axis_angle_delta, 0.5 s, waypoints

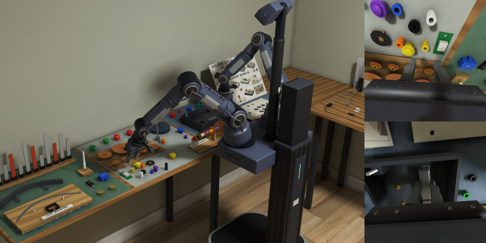R 481 -188 44, 0 0 -100, -100 0 0, 20. L 354 609 77, 38 3 -92, -8 100 0, 40. Base. Camera -1454 1953 1372, 66 -61 -44, -68 -73 0

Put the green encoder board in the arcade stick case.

right position: 0.0 0.0 0.1; gripper: 1.6
left position: -1.0 4.4 -1.8; rotation: 0.01 -0.28 -0.96 4.2
base: 0.0 0.0 0.0
